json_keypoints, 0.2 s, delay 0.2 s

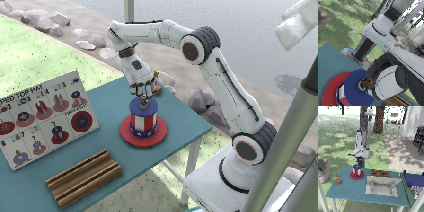R 583 43 1022, -1 -2 -100, -100 1 1, 12, tips 21 51 176, 33 84 177, 9 83 177, -15 61 80, -31 60 72. Base. Camera -168 661 1857, 53 -51 -68, -66 -75 4
{"arm": {"points": [584.1, 45.6, 1142.2, 598.7, 43.1, 1022.1, 567.1, 43.5, 1022.4], "thumb": [21.2, 50.8, 175.9], "index": [33.1, 84.4, 177.4], "middle": [8.7, 83.1, 177.4], "ring": [-14.7, 61.0, 79.6], "little": [-31.4, 59.7, 72.1]}, "base": [0.0, 0.0, 0.000]}

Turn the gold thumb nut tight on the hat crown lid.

{"arm": {"points": [585.0, 41.6, 1140.5, 593.9, 38.5, 1020.4, 574.5, 43.2, 1020.5], "thumb": [21.5, 52.0, 175.8], "index": [33.2, 83.4, 177.4], "middle": [8.7, 82.1, 177.4], "ring": [-15.0, 61.5, 79.4], "little": [-30.3, 58.9, 72.7]}, "base": [-0.1, 0.1, 0.000]}
